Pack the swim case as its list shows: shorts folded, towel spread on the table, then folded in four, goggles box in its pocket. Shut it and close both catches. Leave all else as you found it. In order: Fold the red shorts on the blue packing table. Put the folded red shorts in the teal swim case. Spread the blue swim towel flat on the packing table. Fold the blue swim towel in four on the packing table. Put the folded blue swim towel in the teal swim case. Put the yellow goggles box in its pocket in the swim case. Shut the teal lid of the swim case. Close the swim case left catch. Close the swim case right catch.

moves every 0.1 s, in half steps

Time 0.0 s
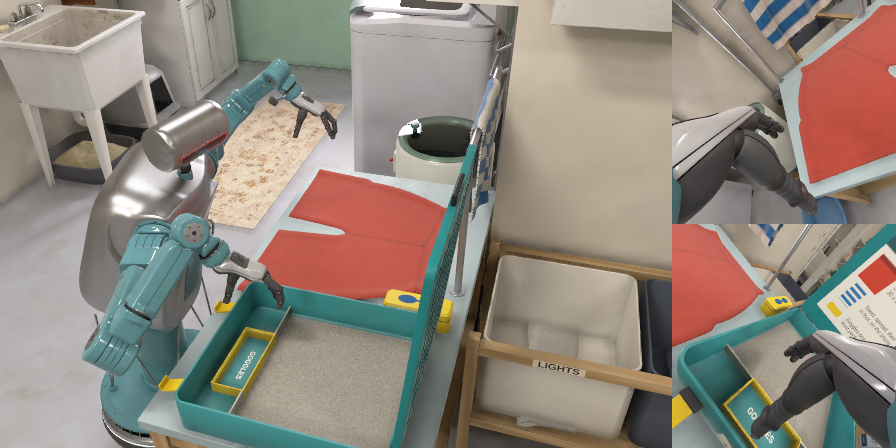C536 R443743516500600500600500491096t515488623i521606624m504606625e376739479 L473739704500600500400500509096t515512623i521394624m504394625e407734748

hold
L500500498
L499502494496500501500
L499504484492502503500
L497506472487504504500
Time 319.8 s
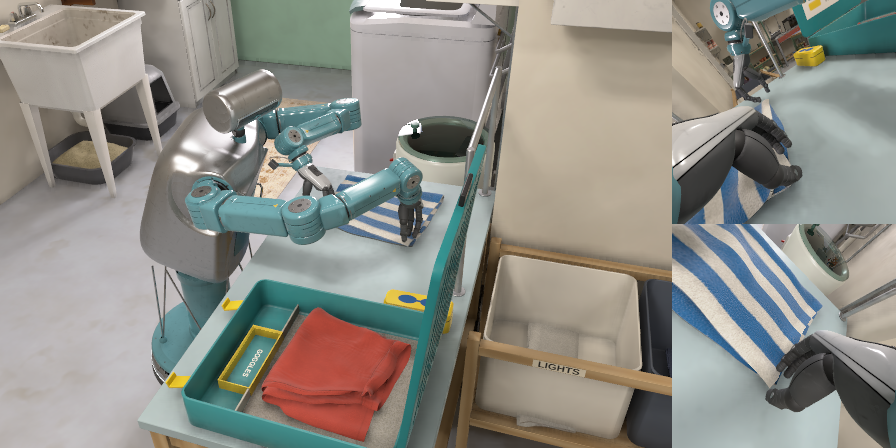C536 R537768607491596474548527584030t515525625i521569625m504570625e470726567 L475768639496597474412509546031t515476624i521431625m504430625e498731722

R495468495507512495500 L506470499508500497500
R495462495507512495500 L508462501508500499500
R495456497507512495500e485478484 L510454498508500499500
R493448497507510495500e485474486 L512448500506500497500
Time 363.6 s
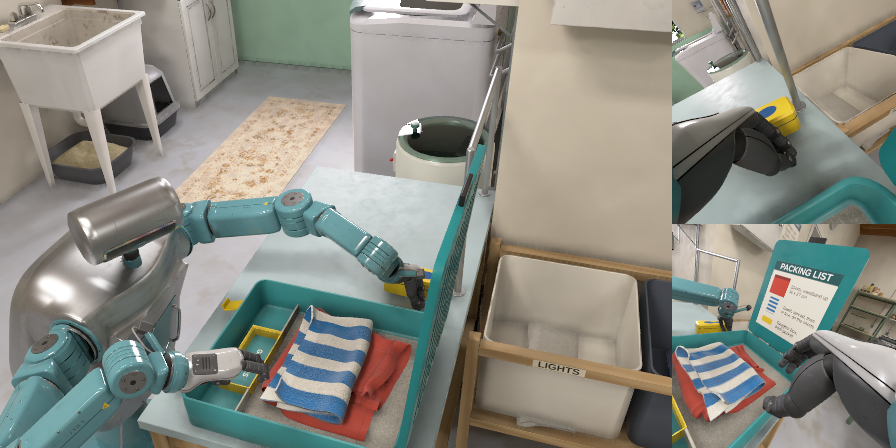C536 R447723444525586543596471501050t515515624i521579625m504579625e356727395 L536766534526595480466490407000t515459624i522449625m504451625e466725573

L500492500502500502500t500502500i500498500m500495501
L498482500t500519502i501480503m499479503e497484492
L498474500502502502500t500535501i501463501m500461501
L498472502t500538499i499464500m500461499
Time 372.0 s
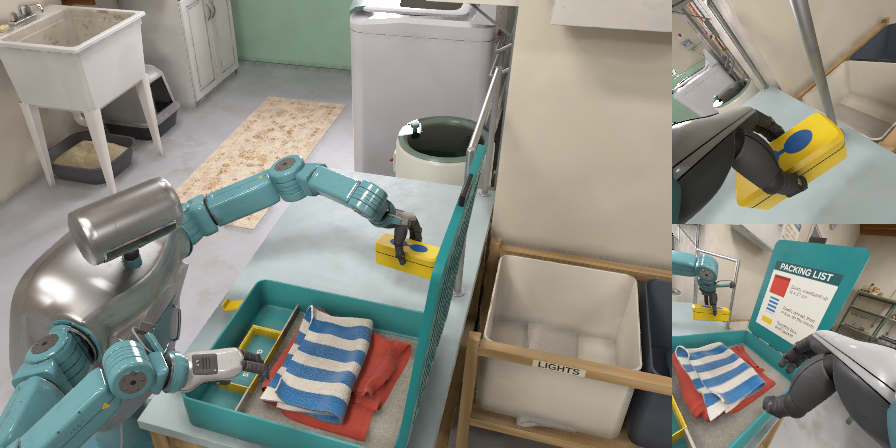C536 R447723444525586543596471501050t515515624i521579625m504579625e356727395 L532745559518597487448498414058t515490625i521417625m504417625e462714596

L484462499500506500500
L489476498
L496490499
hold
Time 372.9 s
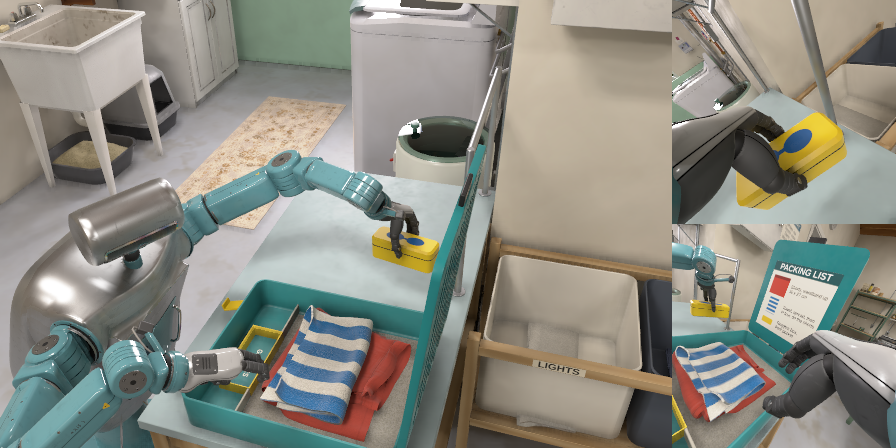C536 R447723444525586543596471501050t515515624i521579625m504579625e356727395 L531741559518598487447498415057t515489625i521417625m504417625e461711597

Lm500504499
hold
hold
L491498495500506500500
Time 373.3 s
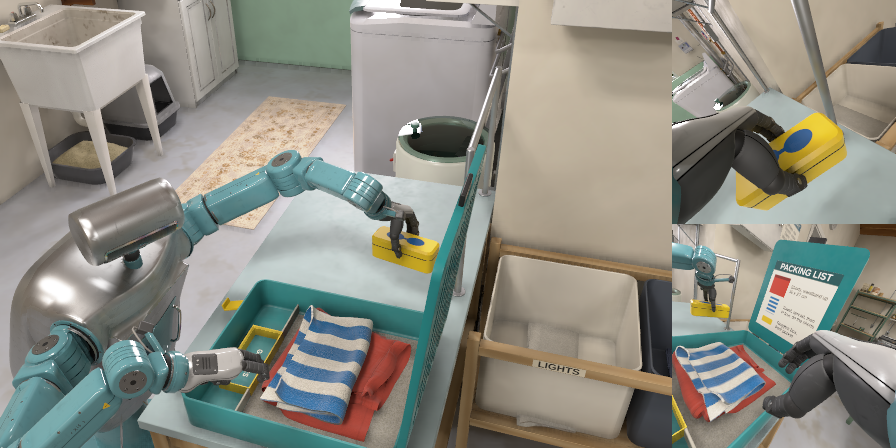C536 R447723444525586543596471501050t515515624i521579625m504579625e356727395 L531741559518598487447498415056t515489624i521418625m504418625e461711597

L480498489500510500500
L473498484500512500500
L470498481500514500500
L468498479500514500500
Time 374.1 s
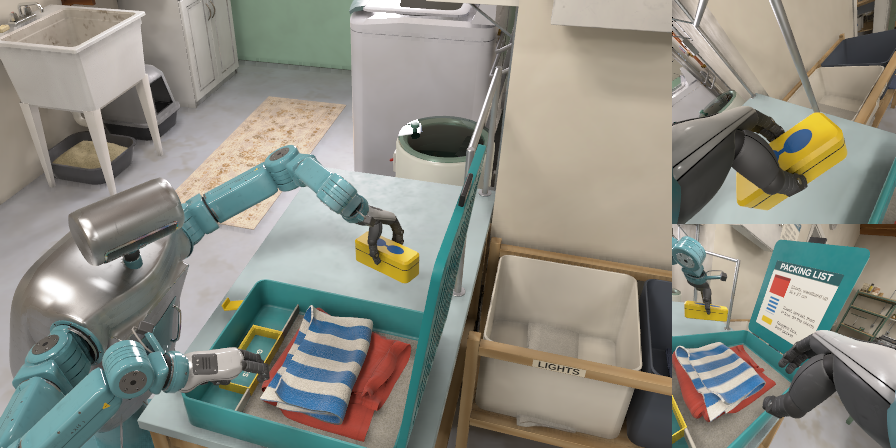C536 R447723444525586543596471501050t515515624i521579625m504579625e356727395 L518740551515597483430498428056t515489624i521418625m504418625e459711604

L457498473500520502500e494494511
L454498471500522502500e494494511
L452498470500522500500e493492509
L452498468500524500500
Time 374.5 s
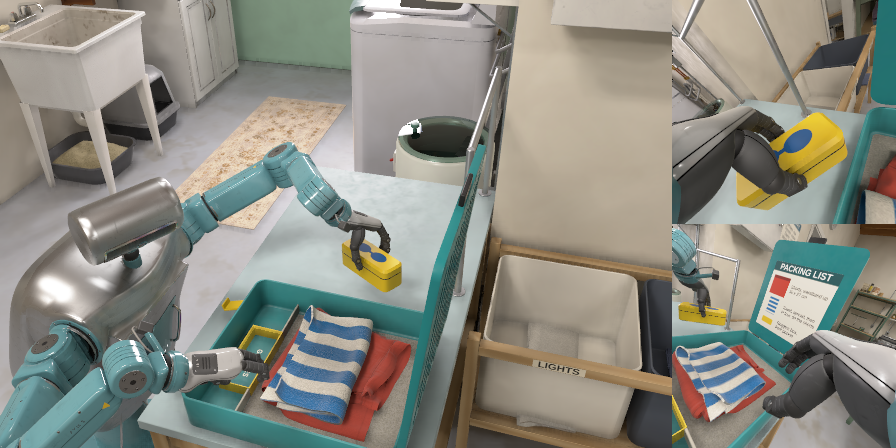C536 R447723444525586544596471501050t515515624i521579625m504579625e356727395 L508740545512597481420498440056t515489624i521418625m504418625e458710606

L450498468500524500500
L449500466500524500500
L448500466498524502500
L447500464498526502500
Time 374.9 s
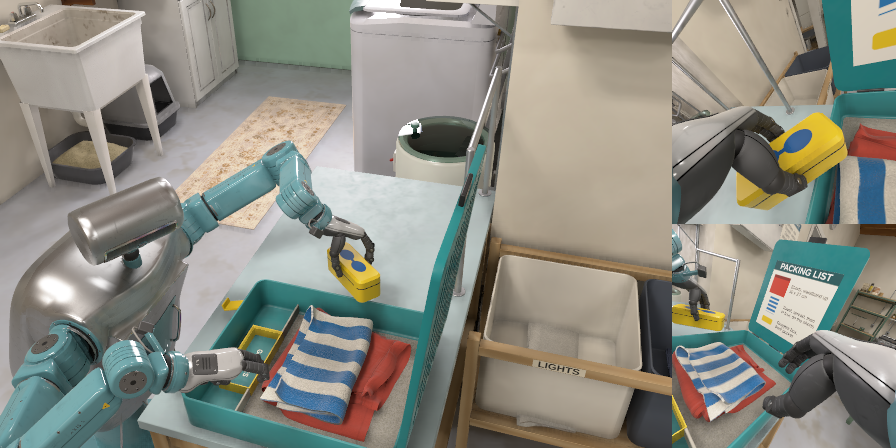C536 R447723444525586544596471501050t515515624i521579625m504579625e356727395 L497740537509597479411498455056t515489624i521418625m504418625e458709606

L447498464500526500500
L447500463500526500500
L447500463500526500500e499492494
L447500463500526502500e498486486
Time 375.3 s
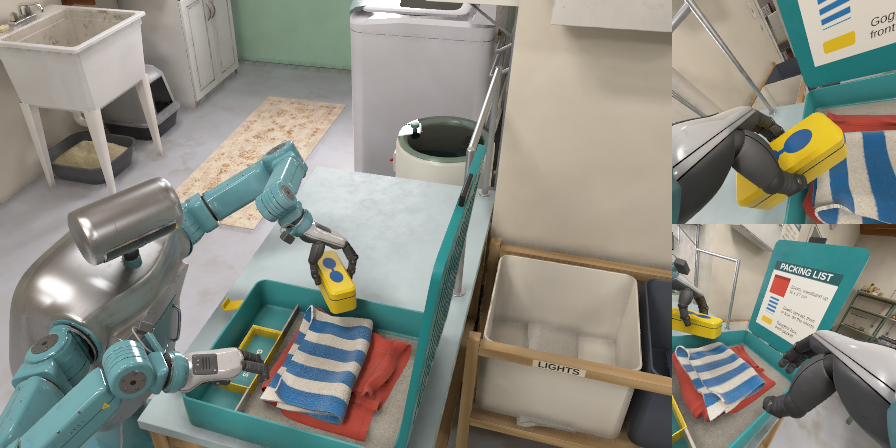C536 R447723444525586543596471501050t515515624i521579625m504579625e356727395 L486740530505597478404499473056t515489624i521418625m504418625e458708605

L445498461500526502500
L444500459500526500500
L446502459500526500500
L446502461500524500500
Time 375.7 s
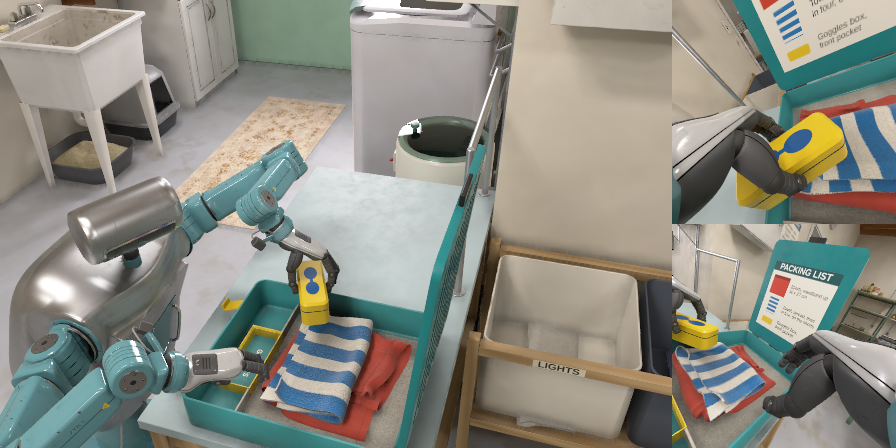C536 R447723444525586543596471501050t515515624i521579625m504579625e356727395 L474740521500597478400499492056t515489624i521418625m504418625e458706601

L446502461498524502500
L449502462498524502500
L451504464500524500500
L453504465500524500500
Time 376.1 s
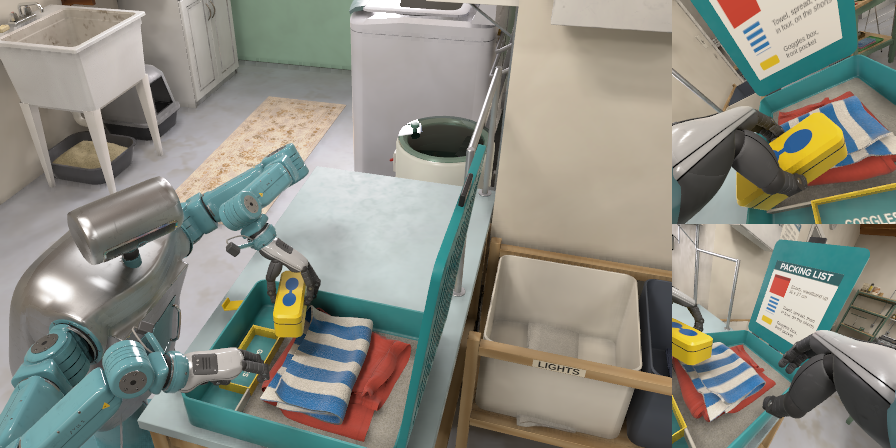C536 R447723444525586543596471501050t515515624i521579625m504579625e356727395 L463741513496597478400498509056t515489624i521418625m504418625e459706596

L454504469500524500500e500494478
L457504473500522500500e499492482
L459504475500520500500e501496482
L464508478500516502500e503500483
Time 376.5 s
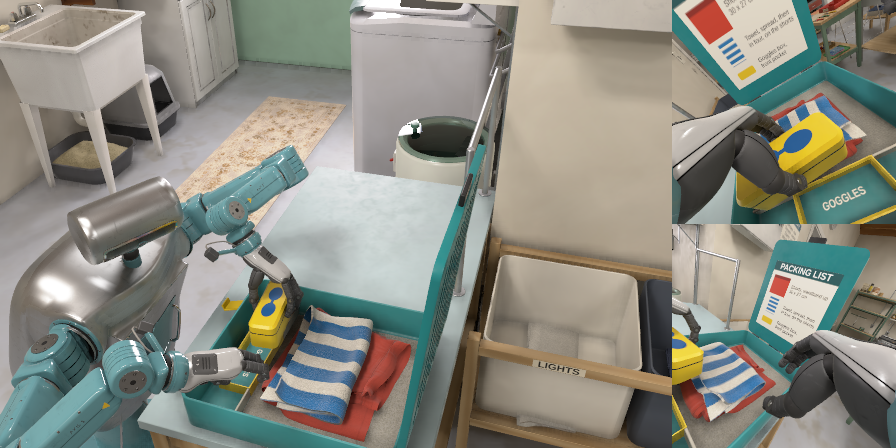C536 R447723444525586543596471501050t515515624i521579625m504579625e356727395 L453742507493597479403498525056t515489624i521418625m504418625e459704591

L466514481500512502500e501498480
L469522485498508500500
L471532485498506500500
L476536488500506500500
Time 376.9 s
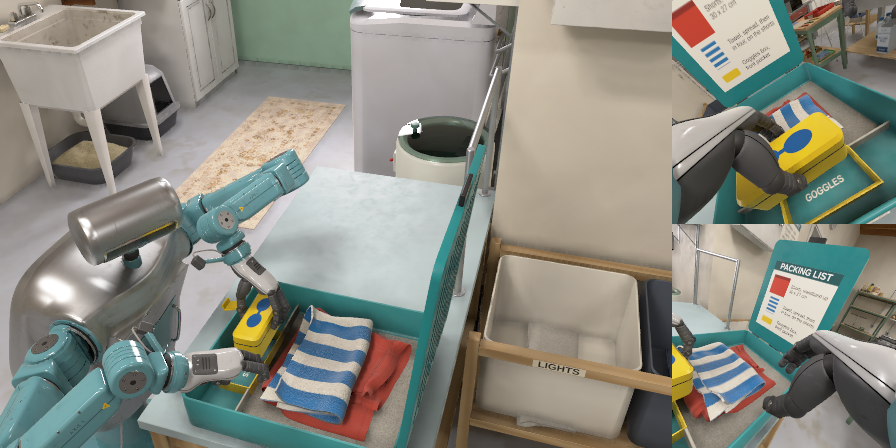C536 R447723444525586543596471501050t515515624i521579625m504579625e356727395 L447746503491597479405498532056t515489624i521418625m504418625e460705587

L476536490
L478536492500504500500
L483530493
L491518495
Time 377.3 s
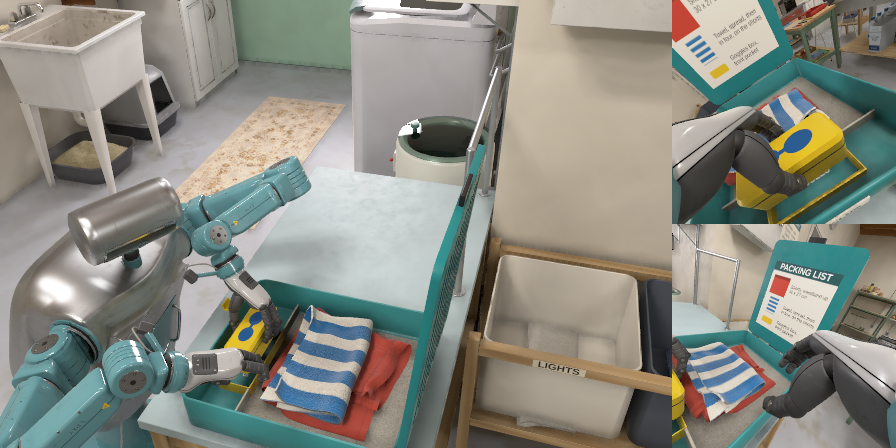C536 R447723444525586543596471501050t515515624i521579625m504579625e356727395 L442754501490597479406498535056t515489624i521418625m504418625e461707583

hold
hold
hold
L498500502
L496504503
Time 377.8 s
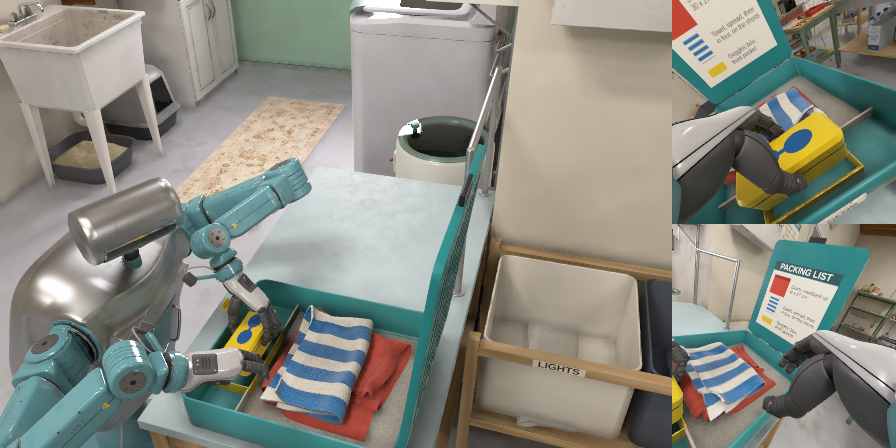C536 R447723444525586543596471501050t515515624i521579625m504579625e356727395 L442755501490597479406498535056t515489624i521418625m504418625e461708583

L494508503500502500500t499493500
L494510501
L496510501
L496510501t500492499
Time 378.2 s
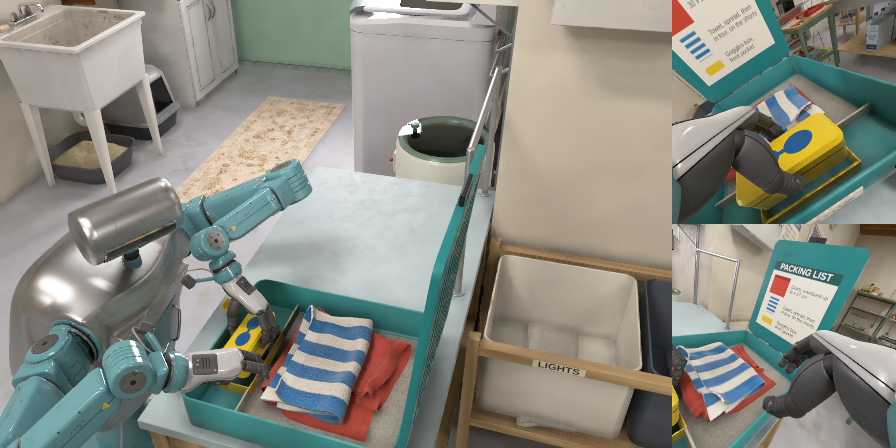C536 R447723444525586543596471501050t515515624i521579625m504579625e356727395 L441757501490597479407498536057t514489625i521418625m504418625e462709582

L496510503t500491499
L498510502
L500512500t501492500
L500512500
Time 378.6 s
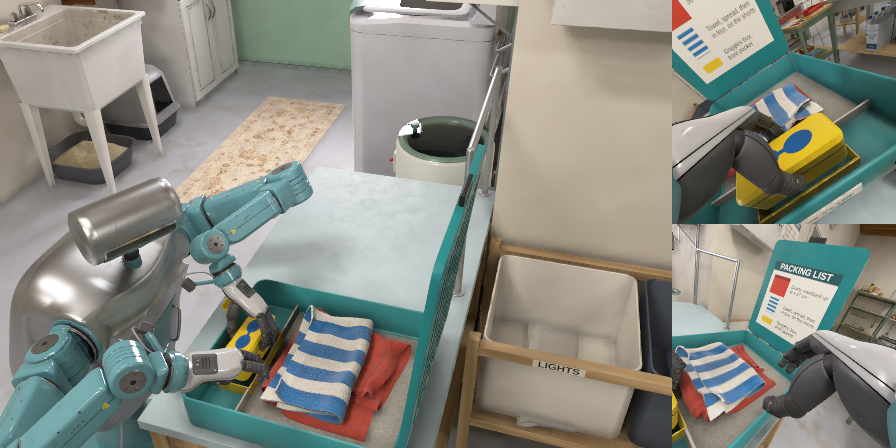C536 R447723444525586543596471501050t515515624i521579625m504579625e356727395 L440759502490597479407498536056t514489624i521418625m504418626e462710582

L498512500t501494500
L500510500
L500510500t501493499
L500512500t501492499
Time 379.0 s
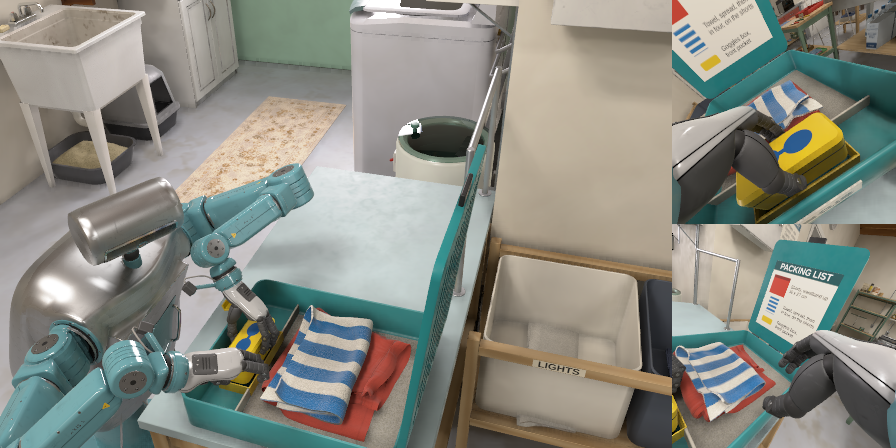C536 R447723444525586543596471501050t515515624i521579625m504579625e356727395 L440762502490597479407498536056t515489624i521418625m504418626e463711581

L500512500
L500512500
L500510500t500493500
L500510500t500494500i499504500
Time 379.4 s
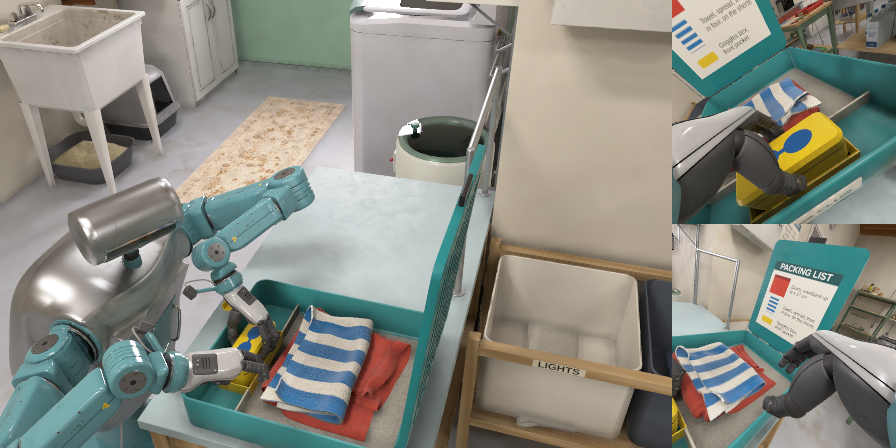C536 R447723444525586543596471501050t515515624i521579625m504579625e356727395 L440764502490597479407498536056t515489624i521418625m504418626e463713581

L500510500
L500512500t500493500e500500498
L500512500t500492500i500504500
L500512500
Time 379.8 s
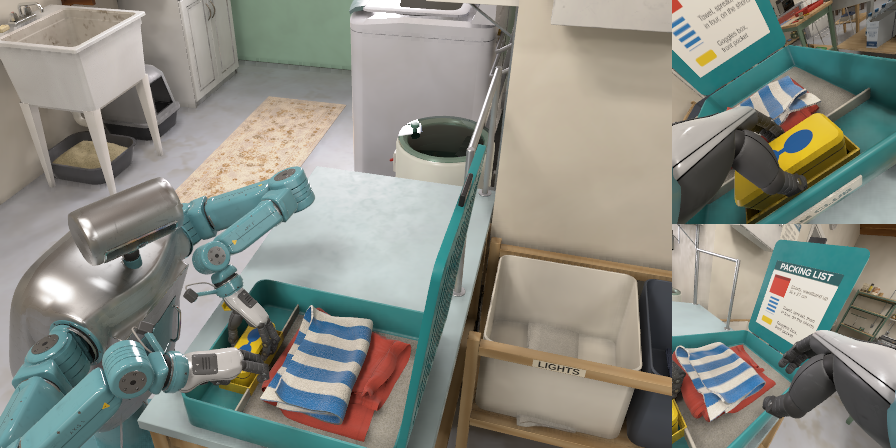C536 R447723444525586543596471501050t515515624i521579625m504579625e356727395 L440766502490597479407499536056t515489624i521418626m504418625e463713581

L500498500t500491500
hold
L500498500t500491499
hold
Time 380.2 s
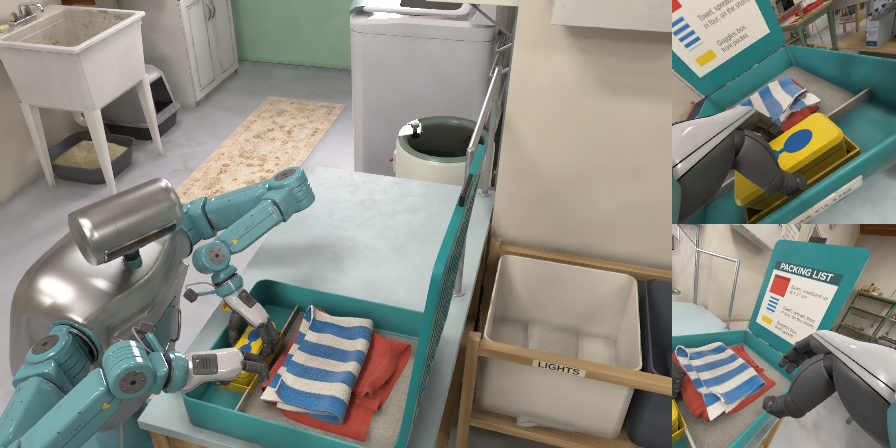C536 R447723444525586543596471501050t515515624i521579625m504579625e356727395 L440766502490597479407498536056t515489625i521418626m504418626e463713581

hold
hold
L502502500502502500500t500495500i500503500m500502500
Lt500499500i500501500m500501500
Lt500501500i500499500m500499500
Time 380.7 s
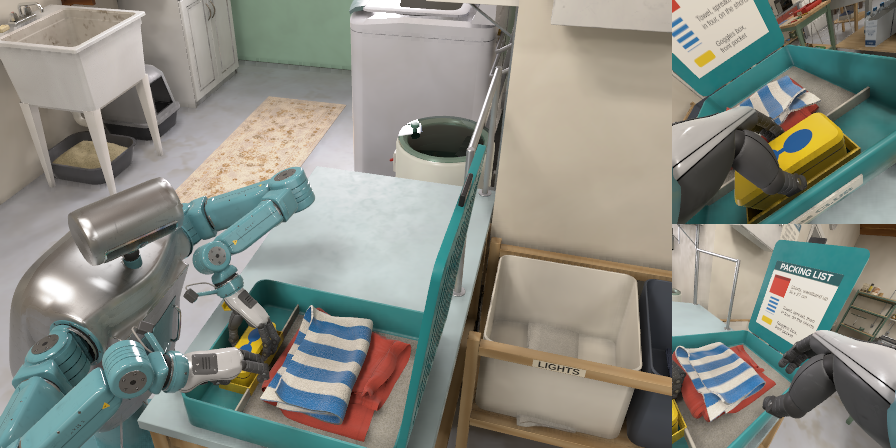C536 R447723444525586543596471501050t515515624i521579625m504579625e356727395 L440766502490598480407498537057t515490624i521418626m504418626e463713581

Lt500501500i500498500m500498500
Lt500501500i500497500m500497500
L502502500t500502500i500497500m500496500
Lt500503500i500497500m500494500
L502500500
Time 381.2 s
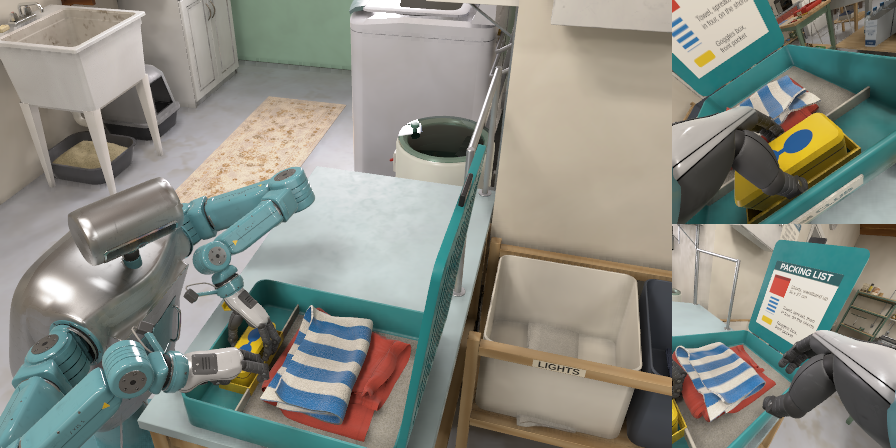C536 R447723444525586543596471501050t515515624i521579625m504579625e356727395 L440766502490598480407498537063t515493624i521414626m504417625e463713581

L502496500m500492501
L502492500
L500484500m500499500
L498476500m500502500
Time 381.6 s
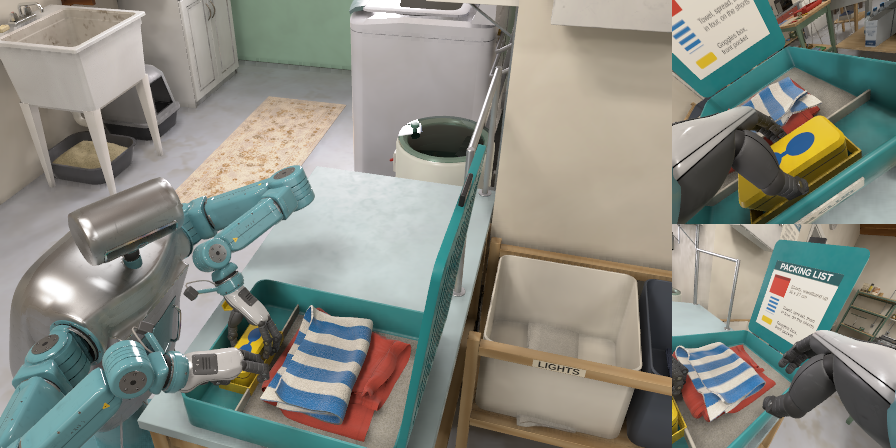C536 R447723444525586543596471501050t515515624i521579625m504579625e356727395 L441764502490598480407498537067t515494624i521413626m504410626e463712581

L500472500
L500472500m500502500
L502470500
L502468502
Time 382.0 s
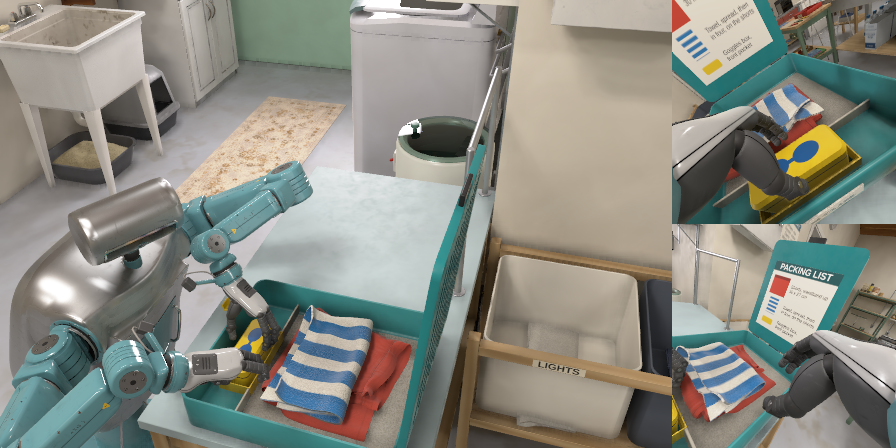C536 R447723444525586543596471501050t515515624i521579625m504579625e356727395 L441758502490598480407498537066t515494624i521413626m504412626e462710582

L505468503
L507464505
L509462507
L509460507
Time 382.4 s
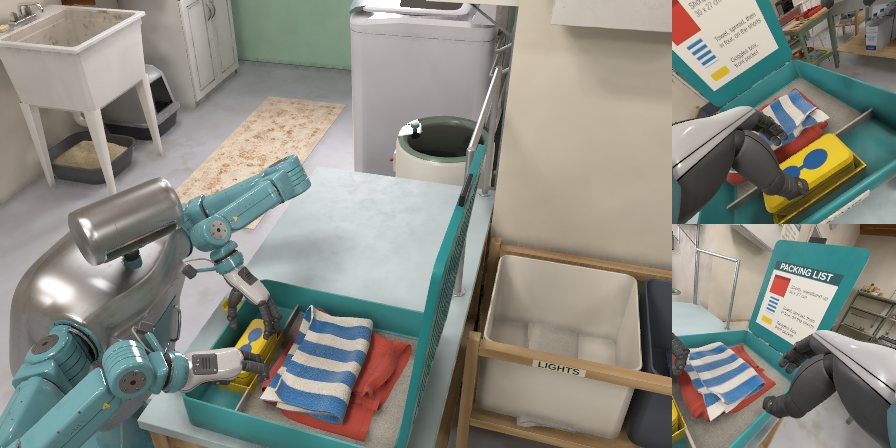C536 R447723444525586543596471501050t515515624i521579625m504579625e356727395 L442750503490598480407498537066t515494624i521413626m504412626e461707585

L511458506
L511458506e491482518
L507474505e494488513
R500500500 Le499496506
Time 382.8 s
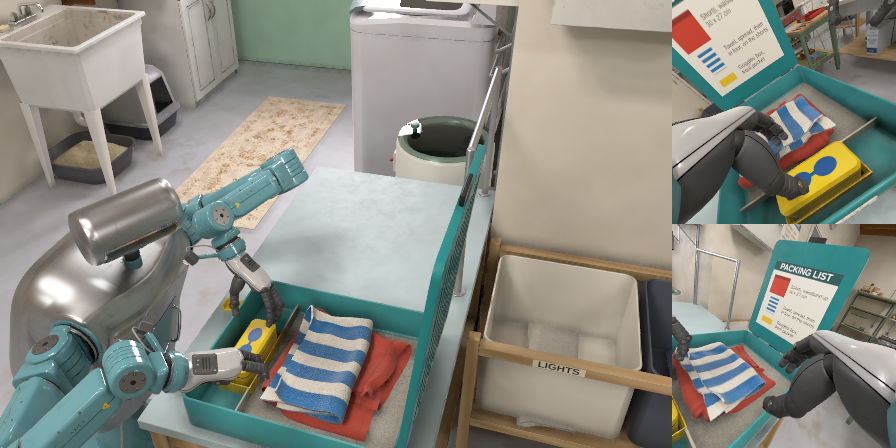C536 R447723444525586543596471501050t515515624i521579625m504579625e356727395 L444743504490598480407498537066t515494624i521413626m504412626e459704588

hold
hold
hold
hold
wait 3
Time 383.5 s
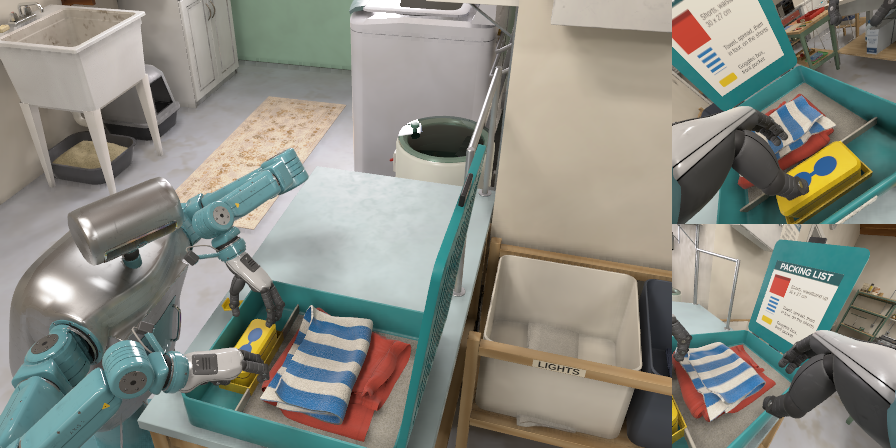C536 R447723444525586543596471501050t515515624i521579625m504579625e356727395 L444743504490598480407498537066t515494624i521413626m504412626e459704588

R508496490504502499500 L505494505500500498500t501495500i500504500m500505500
R515492483510504498500 L508488513499500496500
R521490478512504500500 L512484520501500494500m500505500
R524488474514506500500 L512482524501502494500t500496500i500504500m500505500
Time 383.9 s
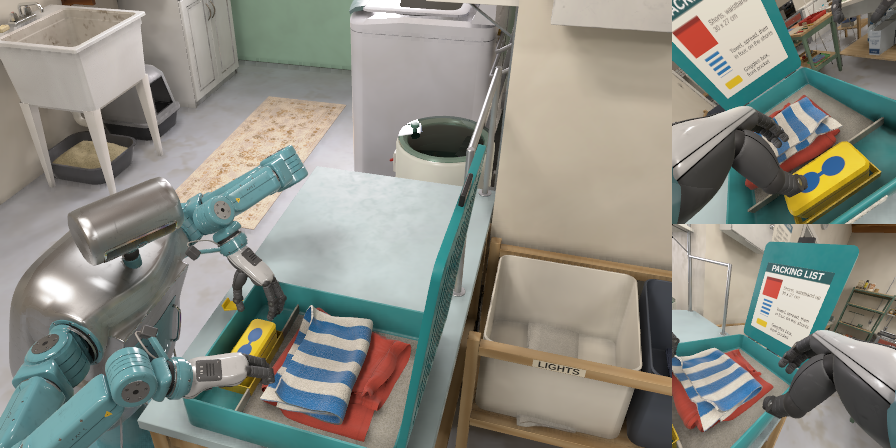C536 R450721441527583549596471497050t515515624i521579625m504579625e357727395 L446741507493598480407501537057t515489624i521417626m504417626e459703590

R527488471516506499500 L515480526501502494500t500499500i500501500m500501500
R531486470518508499500 L515480530501500494500t500495500i500503500m500502500
R533486468520508497500 L518478531501500492500t500499500m500501500
R535486466520508497500 L518478533501502492500t500497500m500502500
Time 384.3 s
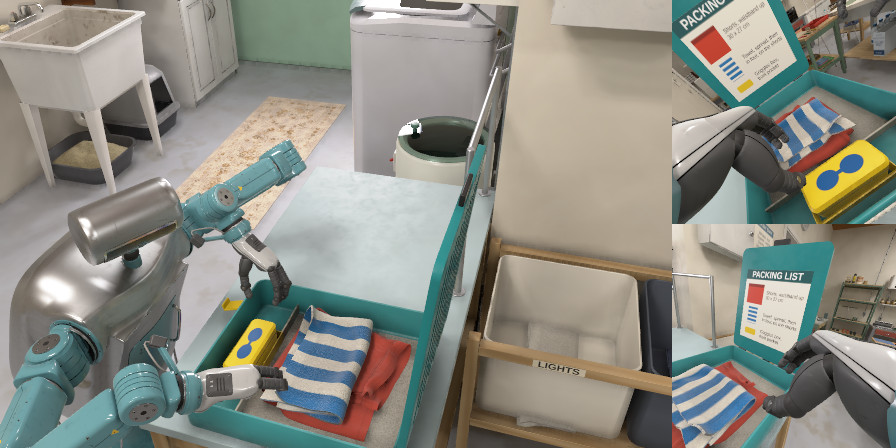C536 R457718434531575558595471488050t515515624i521579625m504579625e360728395 L450736513498598481408506538052t515486624i521420626m504420626e458703597

R537484465520508499500 L518478535500502490500t500493499i500506499m500504499
R541482467522510498500 L519478537500502490500t500499500i500501500m500501500
R543482466524510498500 L521478539500502490500t500501500e486502547
R543482466524510498500 L521480541500500490500
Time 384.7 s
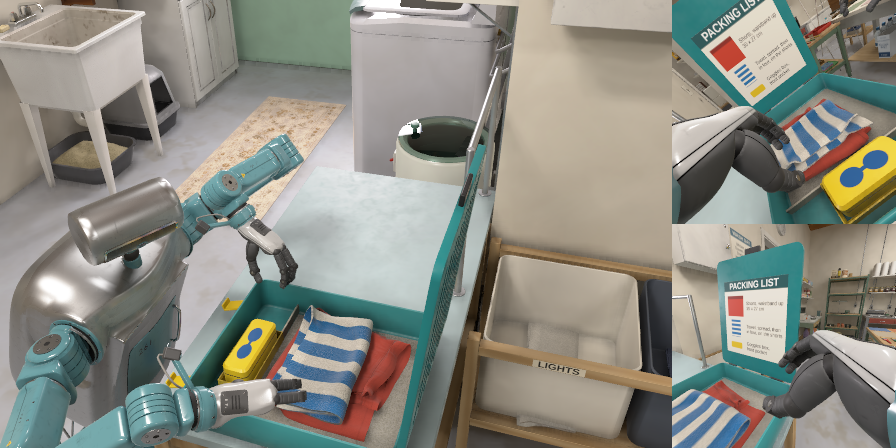C536 R466714427535565568594473477050t515515624i521579625m504579625e364729395 L454732521505598481409513539048t515484624i521422626m504421626e455704606

R546482470524510498500 L522480543500500490500m500499500
R546482472526512498500e525494506 L522482545502502489500
R549482475526512498500 L522486545503502491500
R549482477526512496500 L522488545503502491500
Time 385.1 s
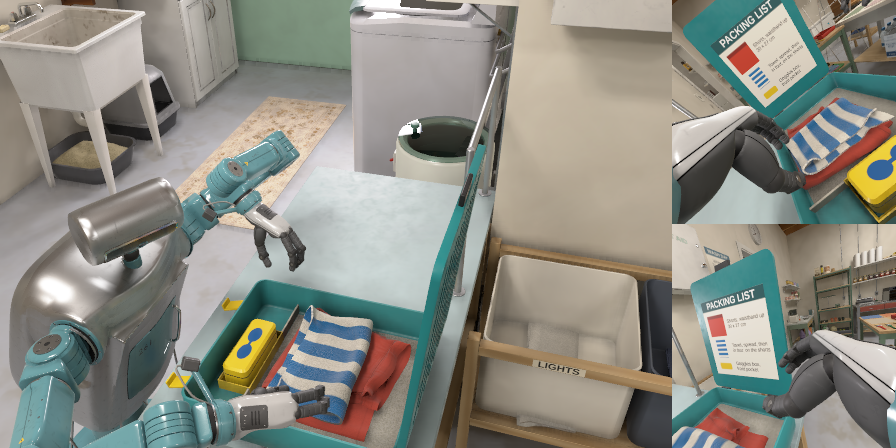C536 R476709422542551575591477465050t515515624i521579625m504579625e371728397 L459728531512598481410519540050t515485624i521421626m504421626e452707616

R552484481526510498500 L524490547503502491500
R550484481526510498500 L524490547505502493500
R550482483526510498500 L522490547505502493500
R550484483526512498500 L522490547505502493500
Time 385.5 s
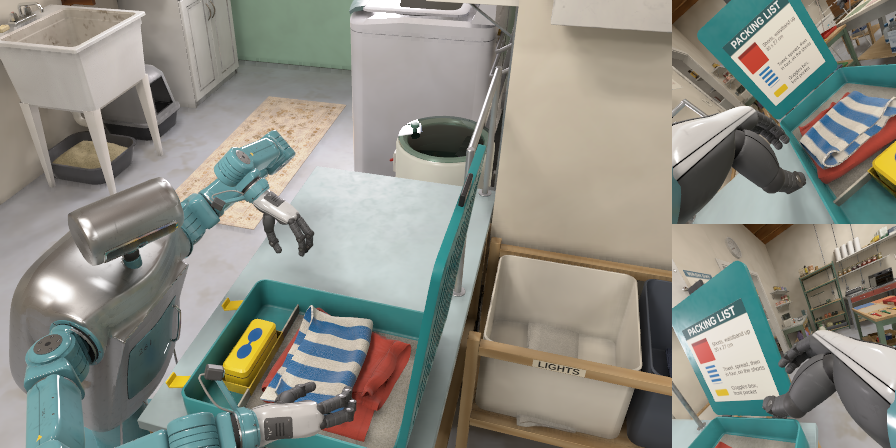C536 R487705418548535581588483455050t515515624i521579625m504579625e379729399 L464726541517597484412522542050t515485624i521421626m504421626e449711625

R550484485524512498500 L524492547503502493500
R551484487524510498500 L522492545503502493500
R549484488524510498500 L522492543505502493500
R547486488522510496500 L522494543505502493500e474516535
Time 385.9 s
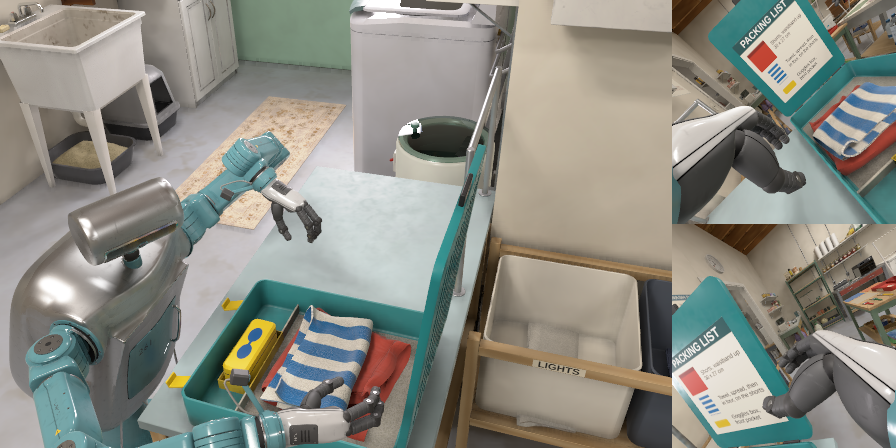C536 R498701416554520582584491446050t515515624i521579625m504579625e388729403 L469724551522597486414525544050t515485624i521421626m504421626e444716633

R545486490522510496500 L520496543503502493500
R543486493522510498500 L517496542503502493500
R541488493520508499500 L519498537503502493500
R539490493518508499500 L518498535503500495500
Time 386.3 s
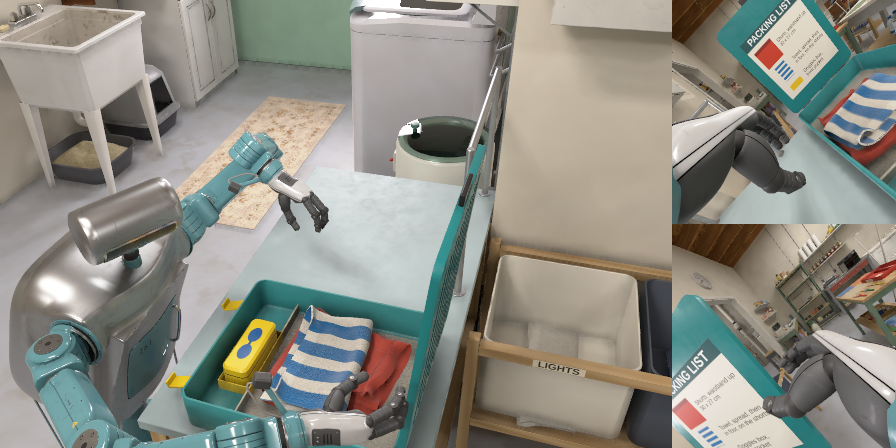C536 R507698414559507580581498441050t515515624i521579625m504579625e395728408 L473724559526596488416529546050t515485624i521421626m504421626e439720640

R536490496516508499500 L516498534503500495500
R534490496514508498500 L513498530503502495500
R530490497514506498500 L511500527501502496500
R526494498512504498500 L510500521
